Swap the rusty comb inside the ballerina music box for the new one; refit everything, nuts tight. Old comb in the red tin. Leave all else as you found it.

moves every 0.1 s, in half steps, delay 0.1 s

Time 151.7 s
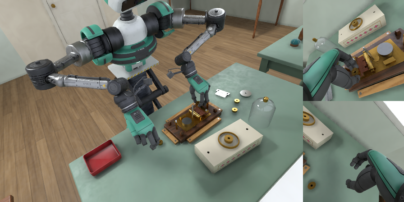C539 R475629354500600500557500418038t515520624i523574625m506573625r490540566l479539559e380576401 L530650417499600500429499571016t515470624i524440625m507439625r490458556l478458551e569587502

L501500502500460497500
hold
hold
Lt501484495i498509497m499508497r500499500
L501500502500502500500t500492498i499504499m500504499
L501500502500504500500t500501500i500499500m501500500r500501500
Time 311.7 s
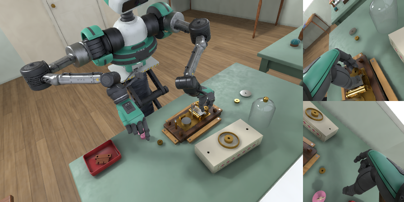C539 R467629366500600500557500418054t515500625i515594625m506543574r490540566l478539560e369579407 L537650407500600500422500438019t514472625i524437626m506439626r490460566l479461560e542586469

L502498499500586500500t502479494i499508498m500505497r500500497l501500497e547468535
L502498499498606501500i498509497m500506497r500500497
L502498499498610501500i498510497r500500497l501499497e560462558
L502498499500612500500t502482495r500500497
L502498499500612500500i499510497r500500497l500500498e558474572
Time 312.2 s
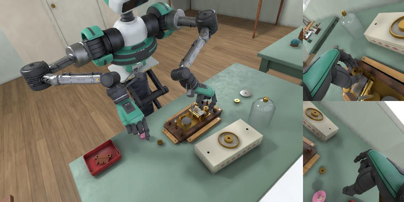C539 R467629366500600500557500418054t515500625i515594625m506543574r490540566l478539560e369579407 L537651407500600500400500495015t514469624i524437625m506439624r490460563l479461557e554579479

L500498497500610500500r500500497l500500498
L500498497498610501500e549486580
L499498498498612501500r500499497l500499498
L499498498498610501500
L497500500500596500500e518488543
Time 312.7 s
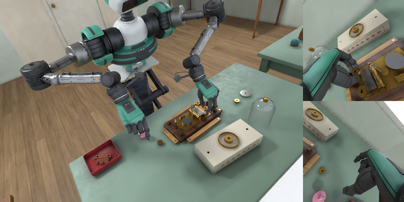C539 R467629366500600500557500418054t515500625i515594625m506543574r490540566l478539560e369579407 L537651407500600501451500587015t514469624i524438625m506439624r491460558l479460553e567574498

L497500500500580500500t503482494r499499499l500499498
L496500498500574500500
L497498500498570501500
L497498500498568501500t504482494r500498499
L496498498500568500500e504560499
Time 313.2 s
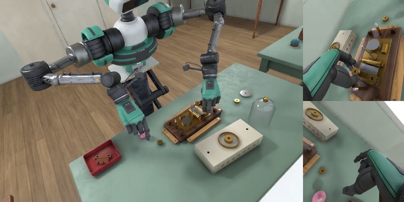C539 R467629366500600500557500418054t515500625i515594625m506543574r490540566l478539560e369580407 L537651407501600501517499599015t513469624i524438625m506439624r490459557l478458551e570574505

L496498498500578500500e500584493
L497500502501590502500
L497500502501602502500
L496498501500610500500
L494498502500612500500
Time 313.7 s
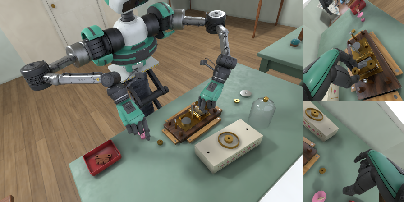C539 R467629366500600500557500418054t515500625i515594625m506543574r490540566l478539560e369579407 L537651406500600500582499557015t514469624i524438625m506439624r490457556l478458551e568590499

L495500503501612502500
L495498503501592502500e429496413
L495498503502552499500
hold
hold
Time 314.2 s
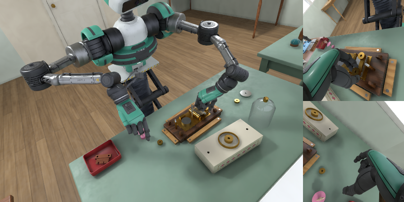C539 R467630366500600500557500418054t515500625i515594625m506543574r490540566l478539560e369579407 L536650406499600500598501480015t515470624i524438625m506440624r490457556l478458551e553593479

hold
L498498501500500500500
hold
hold
hold
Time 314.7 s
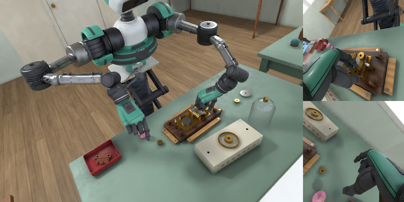C539 R467629366500600500557500418054t515500625i515594625m506543574r490540566l478539560e369579407 L536650406499600499598501478015t515470624i524438625m506440624r490457556l478458551e553593479

L498498504502498499500t501487497i499506498m500503499
L498498504503496498500t500497500i500501500m500501500
L498498504500492497500t500501500i500499500m500499500
L498498504500488497500t500501500i500498500m500498500
L500500503502466499500t501501499i500497500m500497500
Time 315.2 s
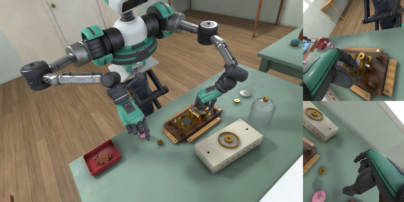C539 R467629366500600500557500418054t515500625i515594625m506543574r490540566l478539560e369579407 L536650406500600499598500482019t514473625i524438625m506439624r490457556l478458551e553593479

L501500502502442499500t501501499i500497500m500497500
L504500502500420500500t501501499i500497500m500497500e559496576
L504500502499404498500t501501500
L501498502499396498500i500498500r500501501l500500501
L500498500498396501500t501500500m500498500r500502504l500501504e540470577
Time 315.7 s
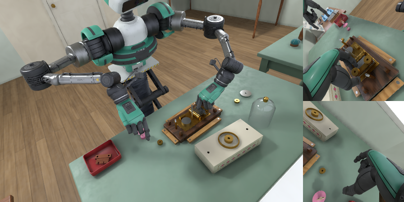C539 R467629366500600500557500418054t515500625i515594625m506543574r490540566l478539560e369579407 L537651406501600501590499544026t515475624i524433625m507435624r490457556l478458551e565592494

L500498500498404501500t500499500m500498501r500501503l501503504
L500498500498414501500m500498501r500501506l500501504
L498500501498422501500t500499500r500501505l500500503
L501500502500424500500r500500504l500500503
L501500502500424500500r500500502
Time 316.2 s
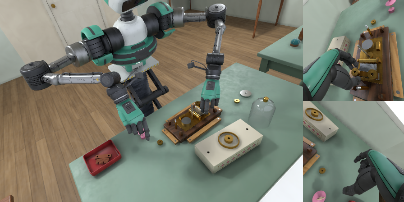C539 R467629366500600500557500418054t515500625i515594625m506543574r490540566l478539560e369579407 L537651406500600500538500593027t515475624i524432625m507433625r490459563l478460556e571583507

L500498500500420500500r500500502l501500502
L500498500500410500500
L500498497499400498500
L502498499499396498500l500501501
L500498500500394500500e464506428
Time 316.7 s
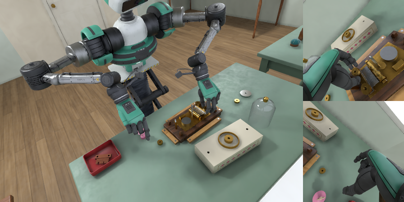C539 R467629366500600500557500418054t515500625i515594625m506543574r490540566l478539560e369579407 L537651407500600500455500589026t515474624i524432625m507433625r490459566l479460559e569581502

L500500500502394499500
L500500500502394499500
L498502501502394499500e443520423
L500500503503394500500
L498500504503394500500e437516435
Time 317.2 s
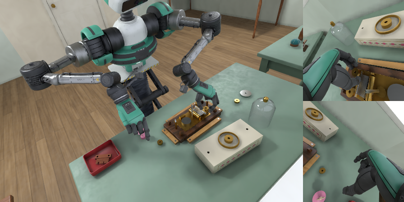C539 R467629366500600500557500418054t515500625i515594625m506543574r490540566l478539560e369579407 L537651406500600499401500516026t515474624i524432625m507433625r490459566l478461560e558585484

L497500502503394500500e434510441
L497500502503396500500e432492442
L497500502503414500500e444490456
L498496501500454500500
L500498500500486500500
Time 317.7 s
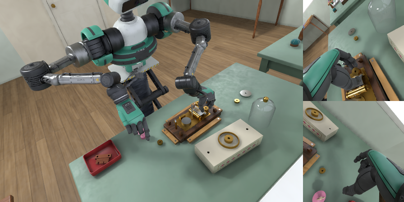C539 R467630366500600500557500418054t515500625i515594625m506543574r490540566l478539560e369579407 L537651407500600500420500440026t515474624i524432625m507433625r490459566l478461560e543586470

hold
hold
L498500501500504500500t500495500i500505500m500505500
L500500500
L500498500500506500500t500495500i499505500m500505500
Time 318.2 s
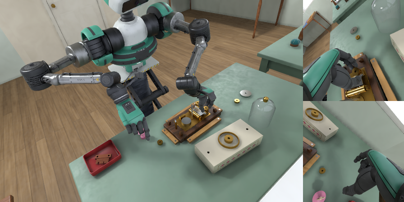C539 R467629366500600500557500418054t515500625i515594625m506543574r490540566l478539560e369579407 L536651407500600500423500436022t515472624i524435626m507435625r490459566l478461560e542586469

L503498500t500501500i499506500m500505500
L501500502500506500500i500501500m500505500
L500500500500512500500t500494499i500502499m500501499
L500500500500548500500t501486496i499504498m500502498r500500498l501499498
L502500499498586501500t502480495i499508498m499505497r500500497e547470535
